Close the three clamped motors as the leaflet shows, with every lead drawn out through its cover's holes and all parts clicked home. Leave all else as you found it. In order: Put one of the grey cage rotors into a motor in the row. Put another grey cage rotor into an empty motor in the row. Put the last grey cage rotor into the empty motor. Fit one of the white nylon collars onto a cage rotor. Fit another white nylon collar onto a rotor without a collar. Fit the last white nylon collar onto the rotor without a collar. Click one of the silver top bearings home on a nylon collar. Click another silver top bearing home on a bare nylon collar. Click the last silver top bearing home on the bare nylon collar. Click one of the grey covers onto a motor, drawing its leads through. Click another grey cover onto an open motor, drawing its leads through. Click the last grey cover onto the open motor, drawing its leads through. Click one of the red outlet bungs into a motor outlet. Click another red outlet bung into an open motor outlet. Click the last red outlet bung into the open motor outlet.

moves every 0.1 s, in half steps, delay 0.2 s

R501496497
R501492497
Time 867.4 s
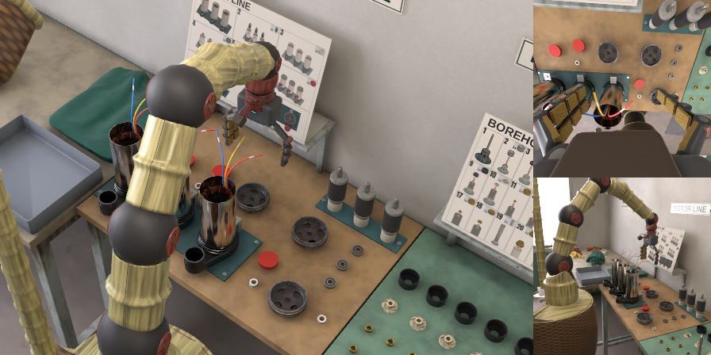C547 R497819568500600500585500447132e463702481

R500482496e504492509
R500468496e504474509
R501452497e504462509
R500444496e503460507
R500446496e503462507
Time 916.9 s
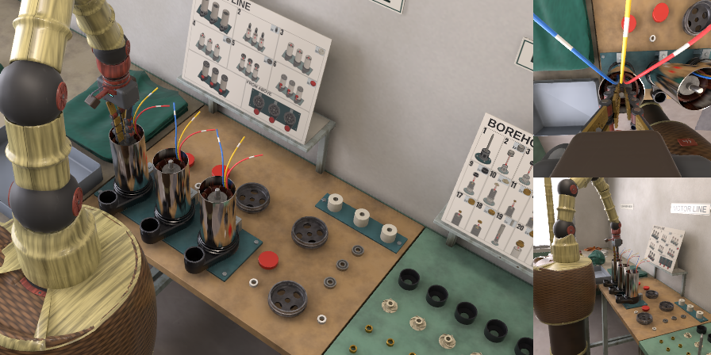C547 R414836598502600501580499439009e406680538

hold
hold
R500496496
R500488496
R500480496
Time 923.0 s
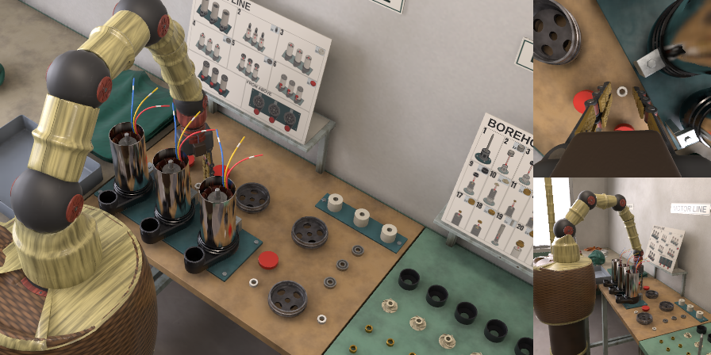C547 R457887606505599490409500458044e435726566

hold
hold
hold
hold
hold
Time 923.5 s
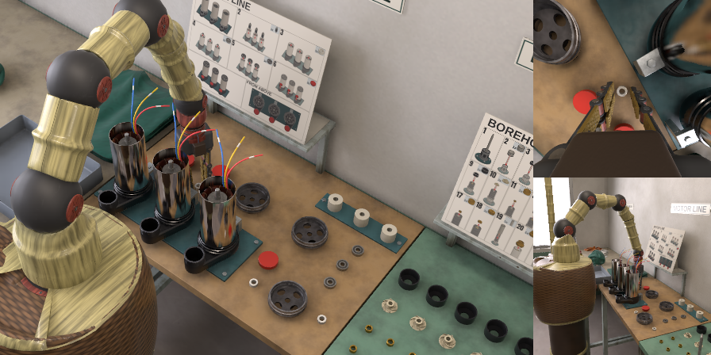C547 R457887606505599490409500458023e435726566

hold
hold
R501496497500500500494
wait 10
R501486497503498501500
R501474497503494501500
R503456501501490502500
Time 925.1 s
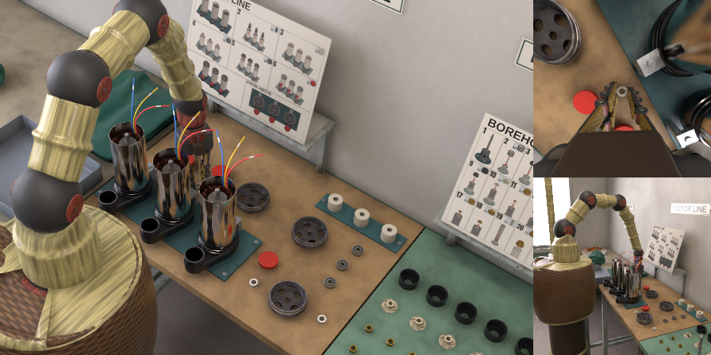C547 R457886606505599491409500458020e435725566

R504440503498486501500
R507424508501478502500
R509416513501470502500
R515414519499466503500
R519418526499464503500
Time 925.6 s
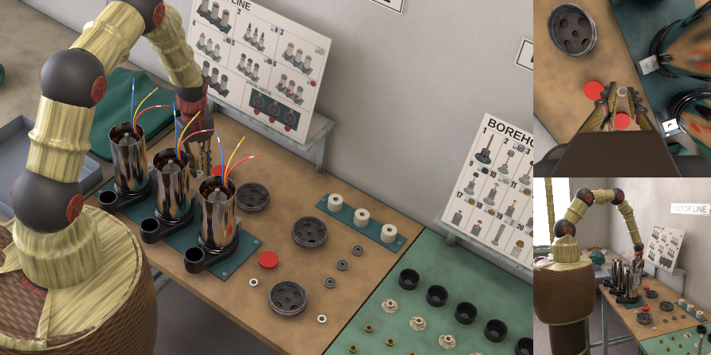C547 R459870608505600493418500443020e434713561

R524420528499464503500
R527420524501464502500
R528418517501464502500
R527416508501464502500
R526418497501464502500
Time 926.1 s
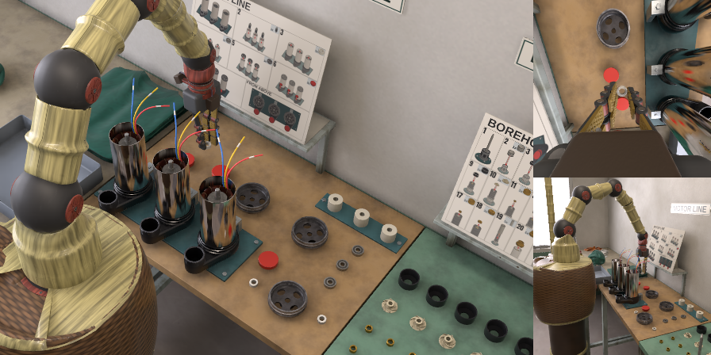C547 R465850615505600495441499419020e433701555

R523424487501466502500
R522426478501468502500
R522426470500466500500
R520424462500464500500
R519426455500464500500
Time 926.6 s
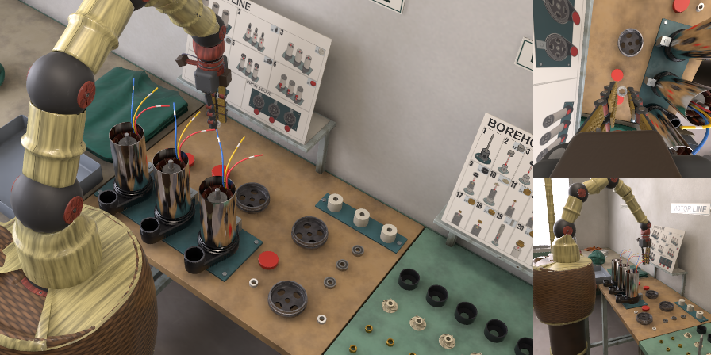C547 R471830611506600498469500405020e432689544

R518432454500466500500
R515442453500468500500
R513448454498472501500
R510452451498472501500
R510454444500470500500
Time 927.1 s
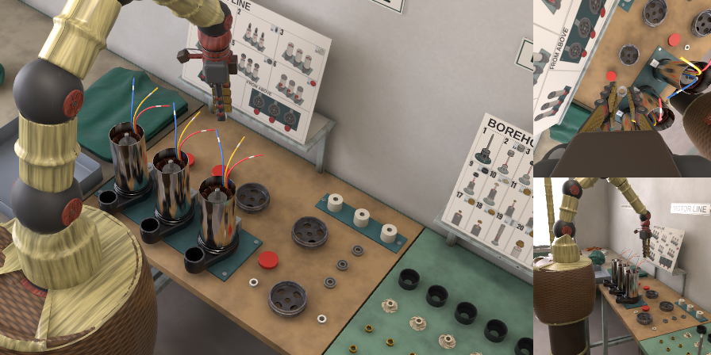C547 R475814600506600501499501400020e430677530

R508456436500468500500
R505460431499468498500
R503468432499470498500
R501478436499472498500
R499486436500474500500
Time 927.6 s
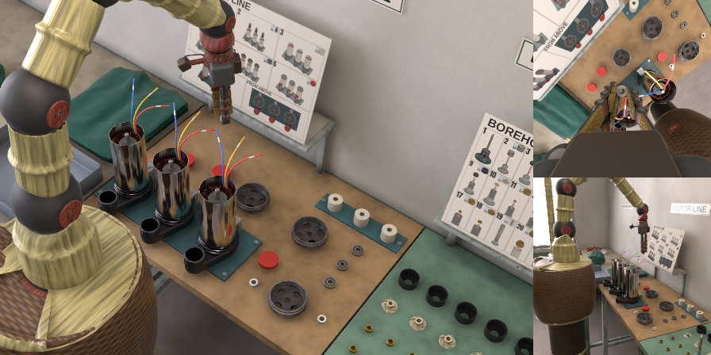C547 R476804584506600503527502404020e425669516

R497496429500470500500
R495502421499466498500
R491512414499464498500
R488522417501464497500
R492540431501464497500
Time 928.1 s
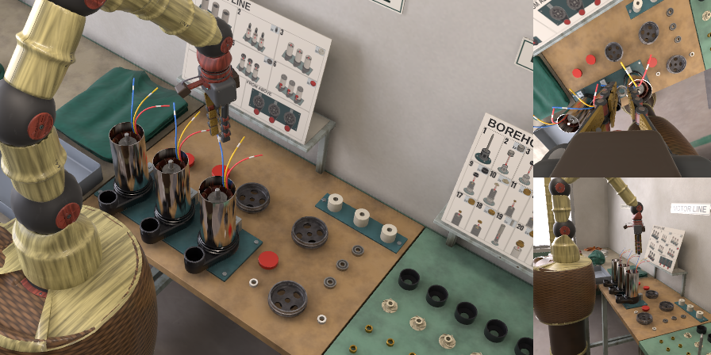C547 R475804565506600506554502416020e420665503

R493556447498464497500
R495562466498468497500
R497560481501474497500
R499548489501482497500
R498536492501488497500
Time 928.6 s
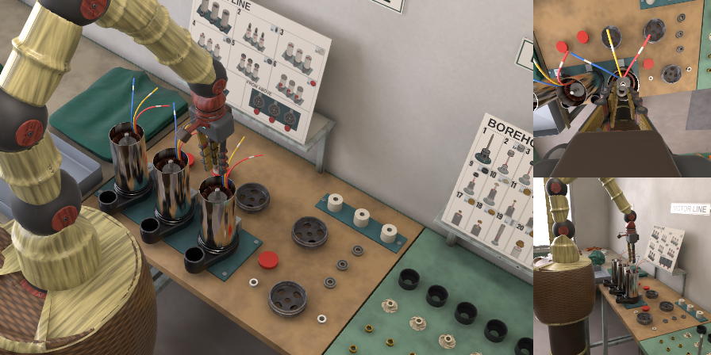C547 R473820553506599508577500436020e423668503

R497526495
R498518497500498500500
R498510497
hold
hold
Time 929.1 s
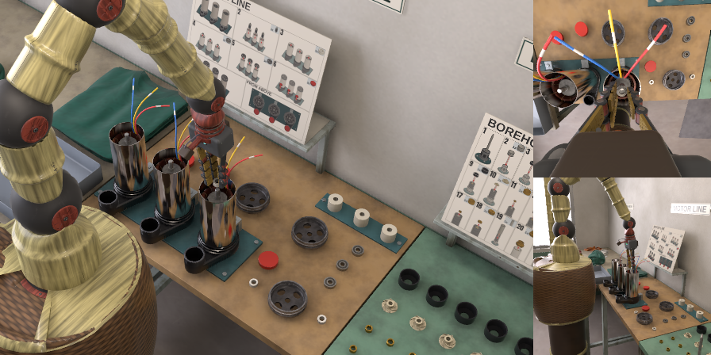C547 R473826553507599508580500440020e427671507

hold
hold
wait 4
R501502497
R501508497
R499514498
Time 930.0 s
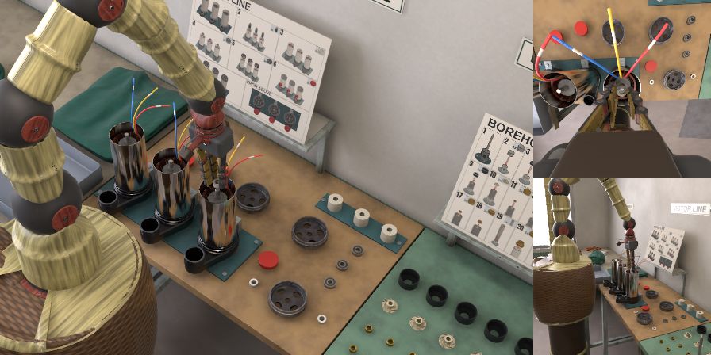C547 R473826553507599508580500439020e427671507

R499516498
R499518498
R501518497502500499500
R500518496
R498518497
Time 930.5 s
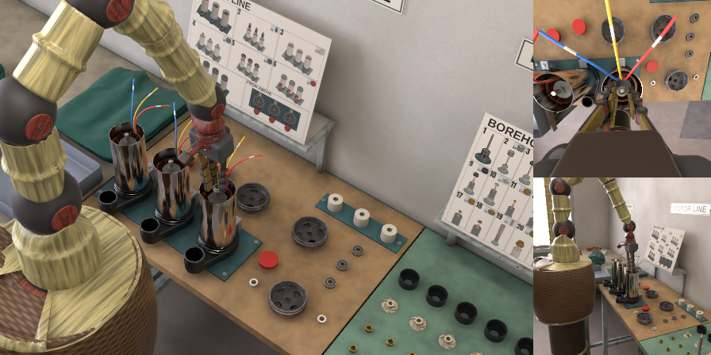C547 R473832553507599508580500439020e430673510

R499516498
R499512498
hold
hold
hold
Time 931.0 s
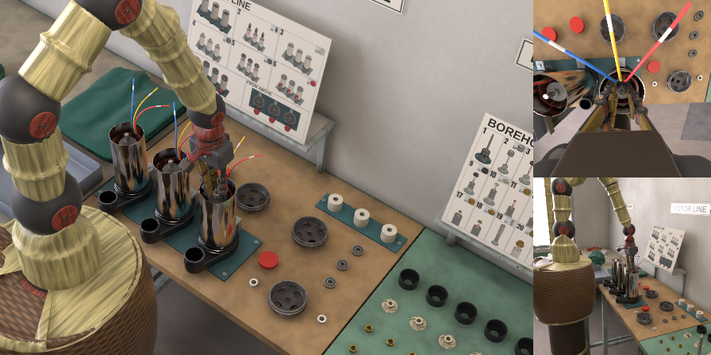C547 R473835553507599508580500439020e432675512

R501498497500500500511
hold
hold
hold
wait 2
R499498498
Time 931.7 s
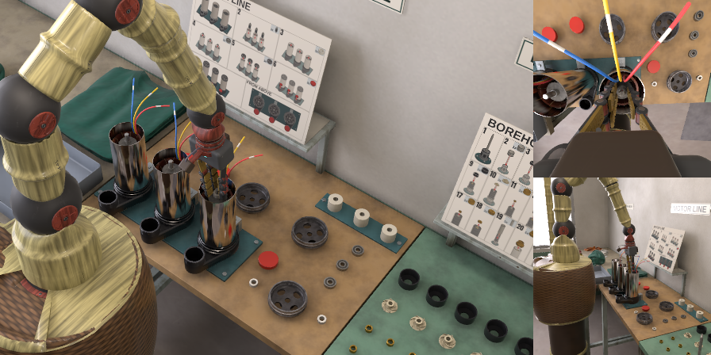C547 R473835553507599508580500439024e433676512

hold
R498496497
R498486497
R501472497
R503454496500498500500
R502444492500496500513
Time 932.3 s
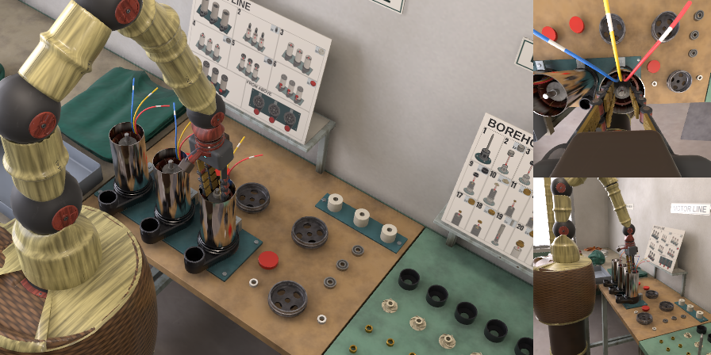C547 R473834553507599508580500439031e431674510

R509452479498492501500
R521466463498486501500
R533486443497480502500
R542498431496474500500
R544508430496474500500
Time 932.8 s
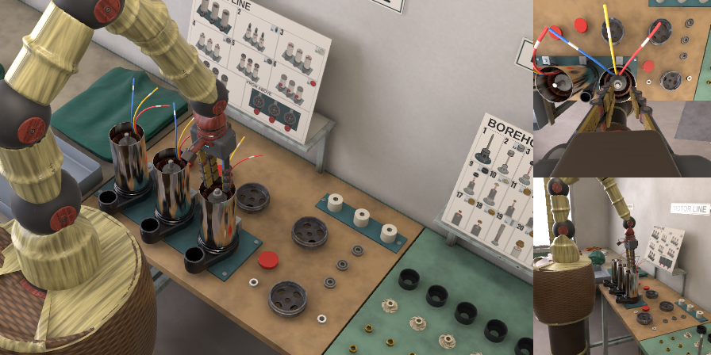C547 R476824548506599508584499446037e427669502

R540514441495478498500
R530520456495482498500
R523524467496484500500
R521530472497484499500
R522538474497484499500
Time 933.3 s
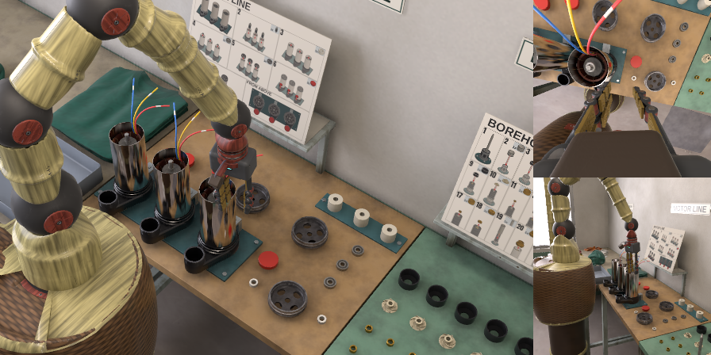C547 R487828532503600506594499466044e435672500

R523558476497478499500
R527576478495472498500
R528592480495468498500
R527600483496466500500
R517604486496466500500
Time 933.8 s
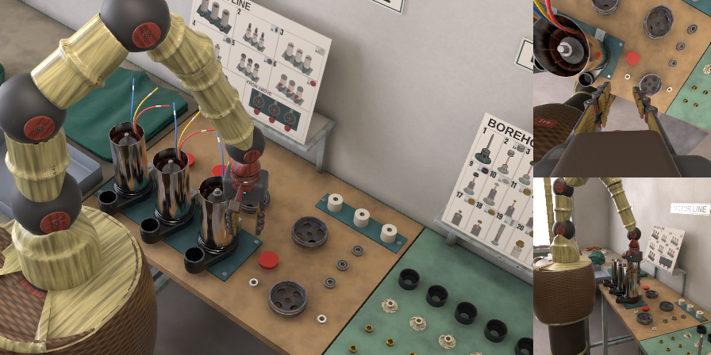C547 R493843527502600503599498484044e451683504

R510600490496468500500
R504584495497472499500
R499568498499478498500
R497546499499486498500
R495526498500492500500
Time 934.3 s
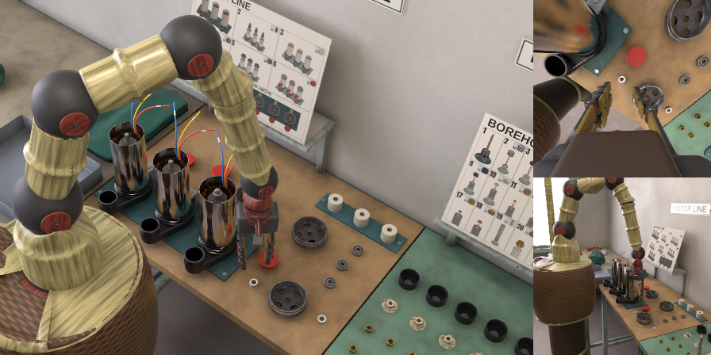C547 R498868525500600500599500512044e467702510

R497510499
hold
hold
hold
hold
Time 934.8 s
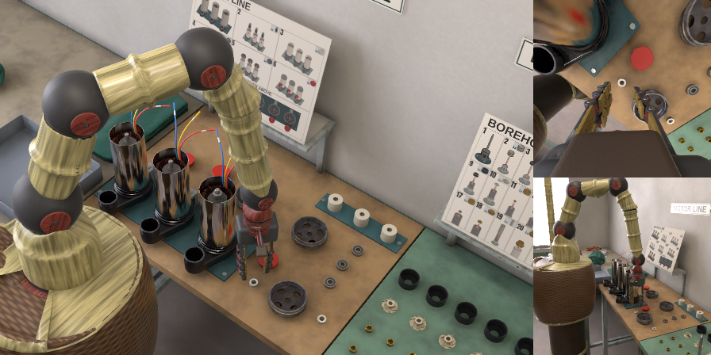C547 R497874525500600500598500517044e469705511

hold
R497496502
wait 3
R496506500
R497518502
R497532502
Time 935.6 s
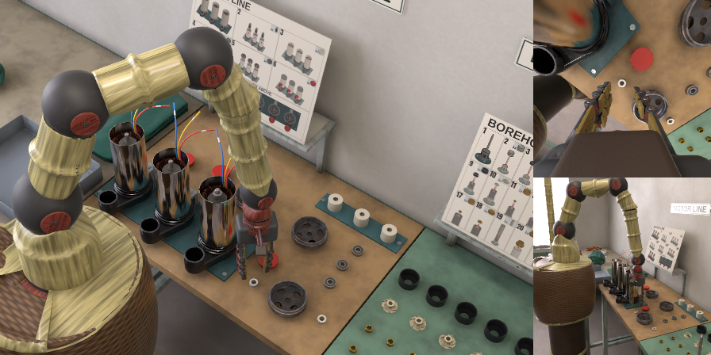C547 R497874525500600500598500517044e469706511

R497540502
R496542500
R498536501501500497500
R496528500
R496518500
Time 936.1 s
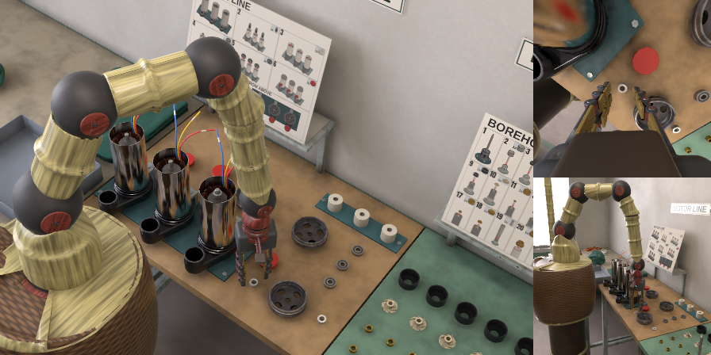C547 R497885526500600500598500517044e474715514

R497508499
hold
hold
R497496499500500500472
hold
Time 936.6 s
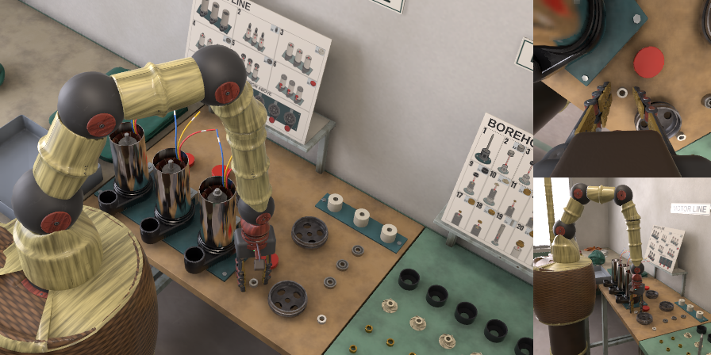C547 R497888526500600500598500517044e475717515

hold
hold
hold
hold
hold
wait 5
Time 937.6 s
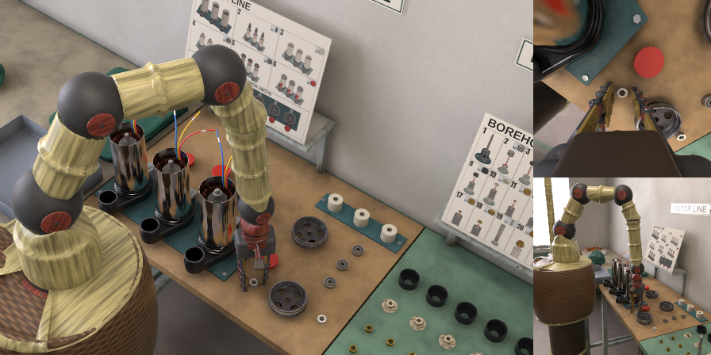C547 R497888526500600500598500517022e475717515

hold
hold
R497498499500500500494
hold
hold
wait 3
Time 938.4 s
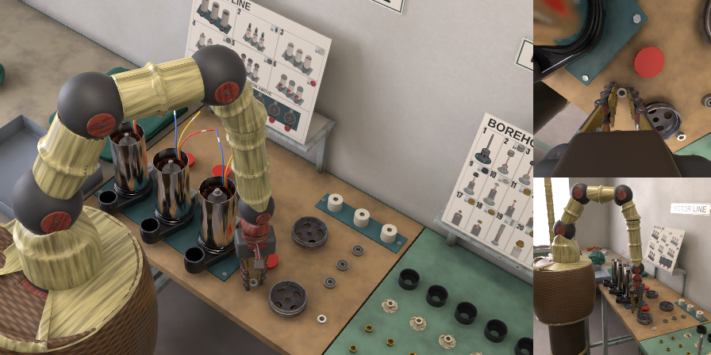C547 R497888526500600500598500517020e475717515

R497486499500502500500
R496474500500504500500
R494450501500506500500
R489430501500508500500
R483410503500514500500
R468404504500520500500
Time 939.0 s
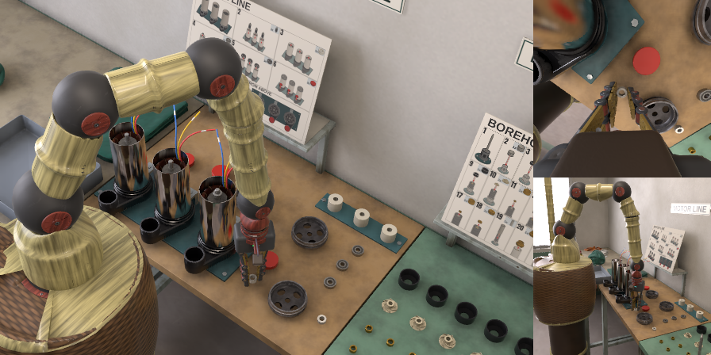C547 R496879526501600500599499513020e470709513

R449408508500522500500
R431416511499524503500
R420422517499524503500
R417426519501524502500
R414428522501524502500
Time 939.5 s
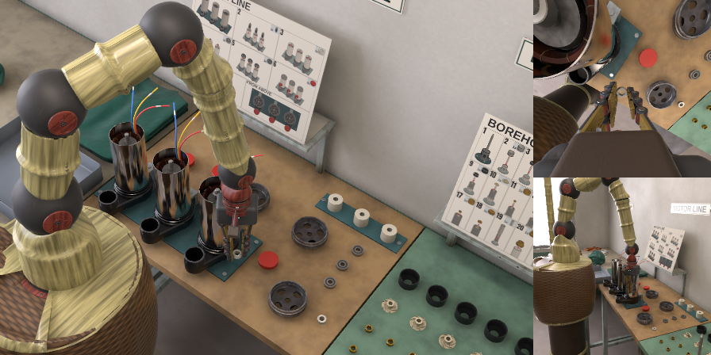C547 R482856528501600500600499493020e452689510

R416430526499524503500
R425436530499522503500
R435446531500520504500
R449456533502518503500
R461462533501516502500
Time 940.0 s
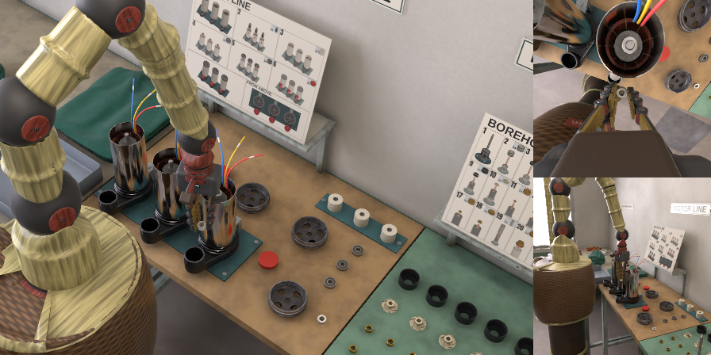C547 R462840536501600500596499473020e431675508

R472470527501510502500
R479478523501508502500
R477476529501510502500
R475470541501514502500
R468462561501518502500
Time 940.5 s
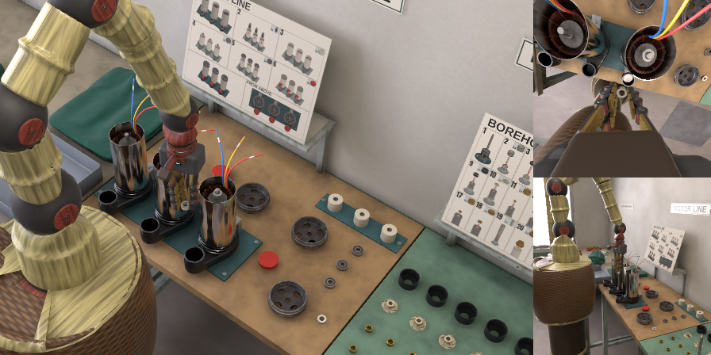C547 R454832545501600500592499462020e423671507

R464460579501520502500
R466464592501522502500
R470468594501522502500
R478478583501520502500
R484486566503516501500
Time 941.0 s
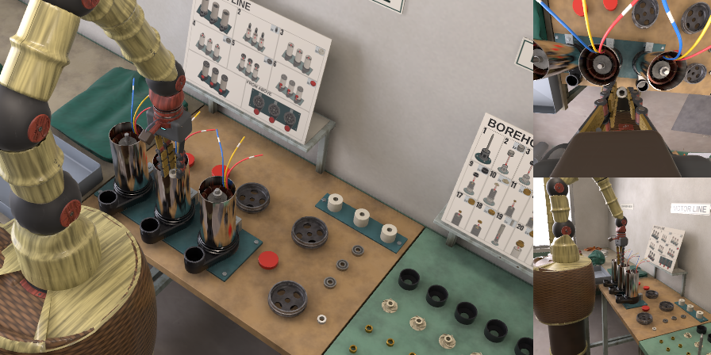C547 R445823567501600499584499445020e417669512

R489500543503510501500
R496510525503506501500
R498518508
R501516502
R501510497
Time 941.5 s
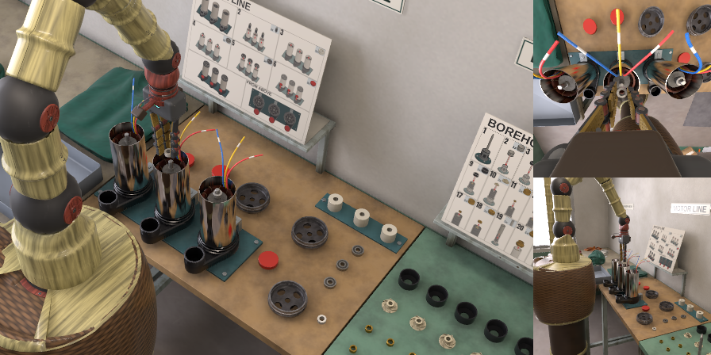C547 R443825576500600500580500440020e417672519

hold
hold
hold
hold
hold
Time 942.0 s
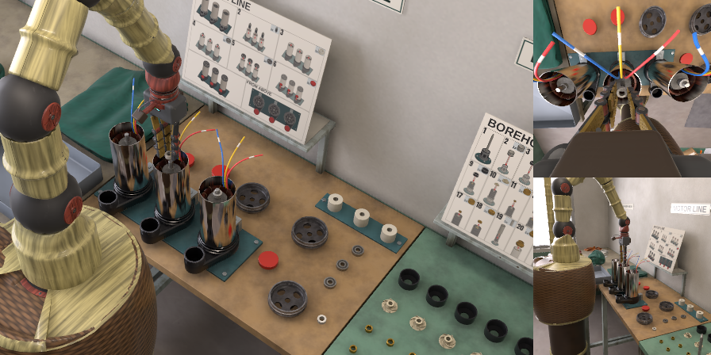C547 R443826576500600500580500440020e418673520

R502498495
hold
hold
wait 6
R503502498
R503508498
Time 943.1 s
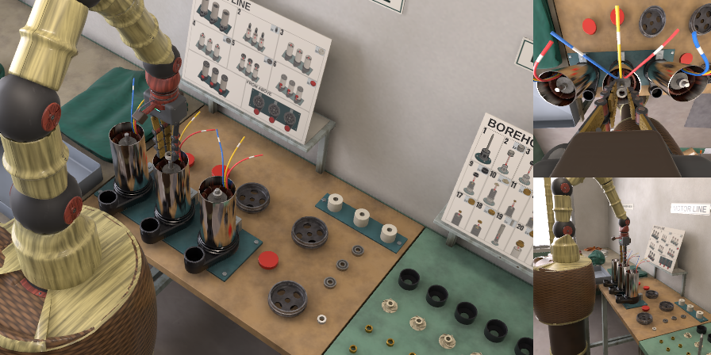C547 R444827575500600500580500440020e418673520

R502514499
R502516499
R502518499
R501518497
R501518497
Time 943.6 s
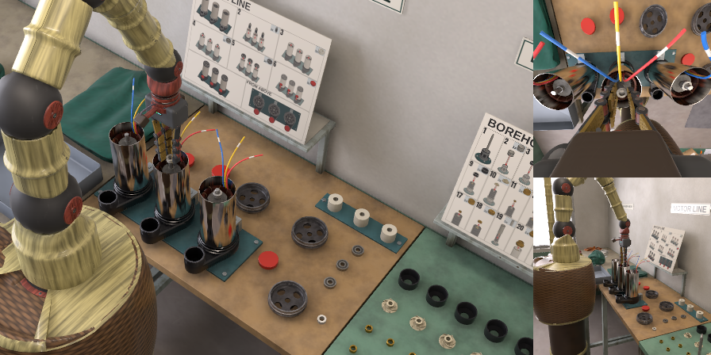C547 R444831576500600500580500440020e420675523

R500518496
R500516496
R501512497
hold
hold
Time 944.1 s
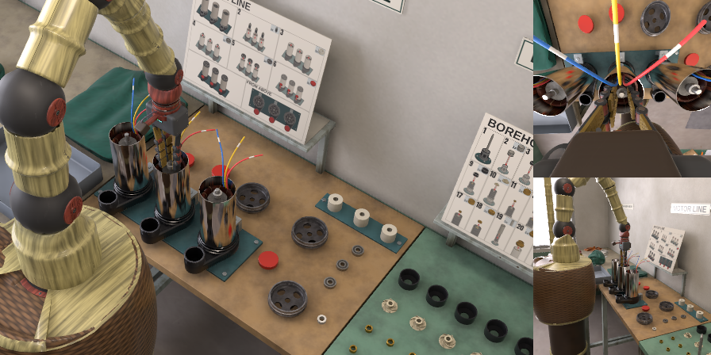C547 R444836576500600500580500440020e421678527

hold
R500498496500500500511
hold
hold
hold
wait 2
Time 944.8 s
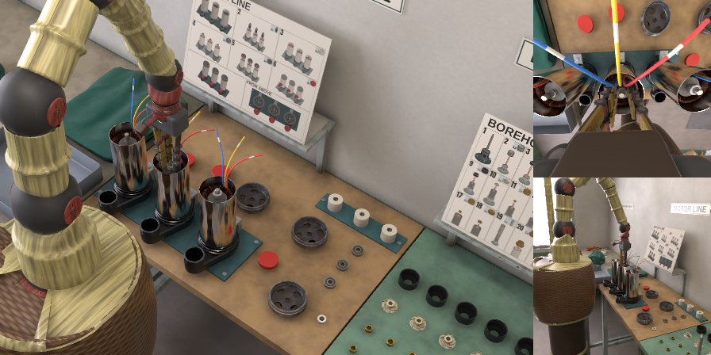C547 R444836576500600500580500440026e421678527

hold
hold
R499492498
R499482498
R501466497
R504448495500502500500
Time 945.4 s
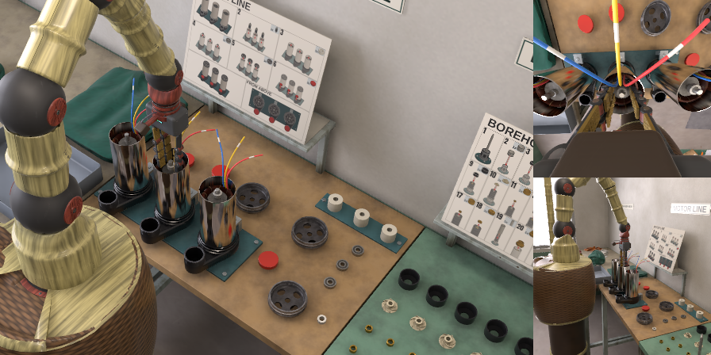C547 R444835576500600500580500440031e421677526

R508436489500508500500
R516432480500512500500
R528446464500516500513
R543466446500518500500
R556484432500522500500
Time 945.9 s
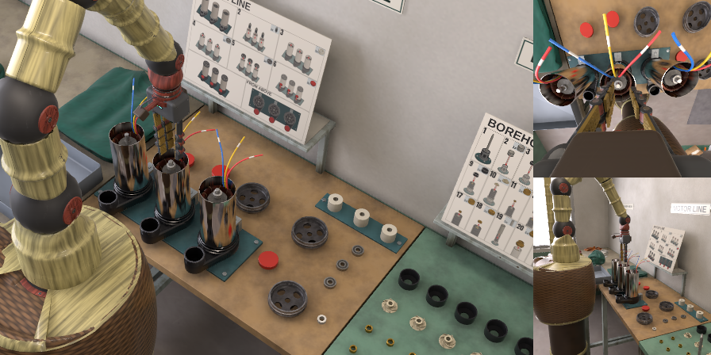C547 R447820572501600500575500434031e417669514

R568496424500524500500
R572506419498526501500
R576510419498526501500
R574512427499524498500
R568512437498522497500
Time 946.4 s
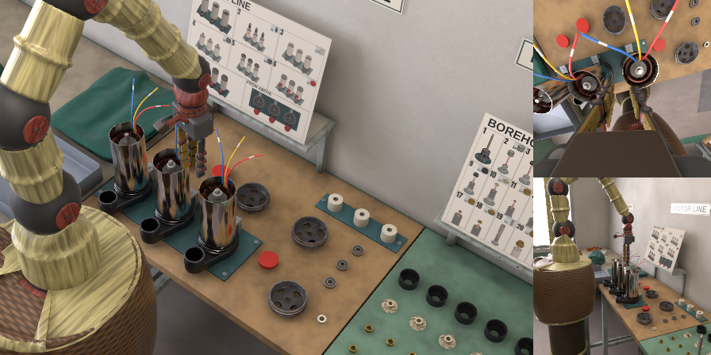C547 R464820553499600501559501419031e423668505

R556512448498518497500
R547510458497514499500
R547512460497514499500
R555518456499518498500
R561522450499520498500
